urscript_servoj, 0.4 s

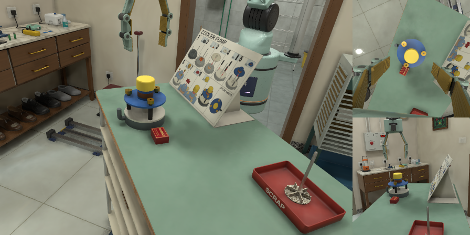R joints 22 31 93 0 56 97, 765 -293 287, 0 0 -100, -87 49 0, 120. Torso joints 158. Camera 1507 66 499, -82 -26 -50, -35 93 8
servoj([0.3796, 0.5430, 1.6160, 0.0001, 0.9798, 1.7010])
rq_move(81)
set_torso([0.158])

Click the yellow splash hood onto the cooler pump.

halt
